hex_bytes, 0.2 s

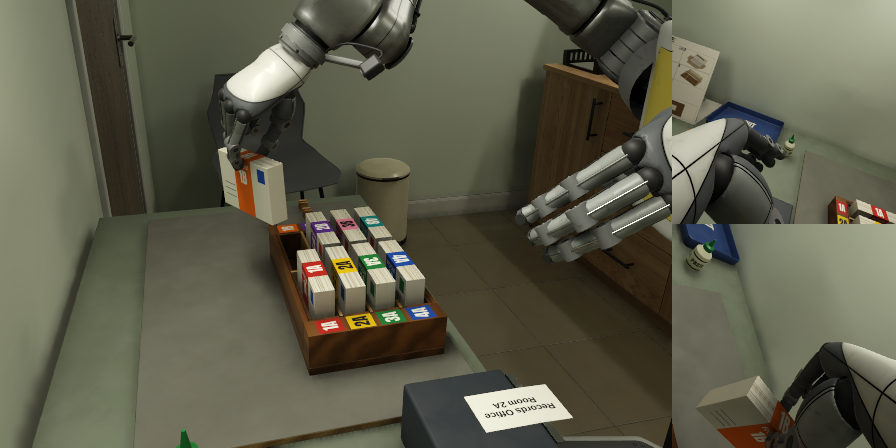R -115 256 772, -24 91 32, -75 4 -66, 10, tips 16 32 134, 17 69 135, 7 49 68, -11 47 60. L 205 194 480, -46 67 58, 72 -10 68, 104, tips 9 10 133, 25 -112 135, 6 -113 135, -11 -113 131. Base. Camera 484, 0 42 91, 100 0 0

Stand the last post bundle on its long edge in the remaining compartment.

8247018038C780D9A5FFF800800800800800800800800800800800800800800800800800800000800800800800800800800800800800800800800800800
